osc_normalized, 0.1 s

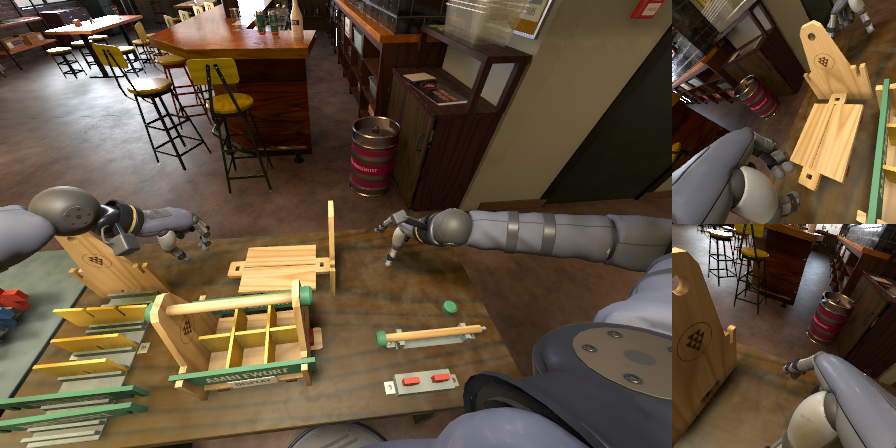R 479 -309 134, 12 37 -92, 95 -31 0, 96, tips 15 -12 123, 24 105 125, 7 106 126, -10 41 66, -21 39 59. L 565 137 218, 1 -2 -100, -55 84 -3, 22, tips 15 -29 125, 24 -65 125, 6 -65 125, -10 -40 66, -22 -39 60. Base. Camera 125 -30 658, 65 -26 -72, -37 -93 0

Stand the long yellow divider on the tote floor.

[0.000, 0.000, 0.000, 0.000, 0.000, 0.000, -1.00, 0.000, 0.000, 0.000, 0.000, 0.000, 0.000, 0.000, 0.000, 0.000, 0.000, 0.000, 0.000, 0.000, 0.000, 0.000, 0.010, 0.143, -0.052, 0.010, -0.003, 0.105, 0.55, 0.000, 0.000, 0.000, 0.000, 0.000, 0.000, 0.000, 0.000, 0.000, 0.000, 0.000, 0.000, 0.000, 0.000, 0.000, 0.000, 0.000, 0.000]
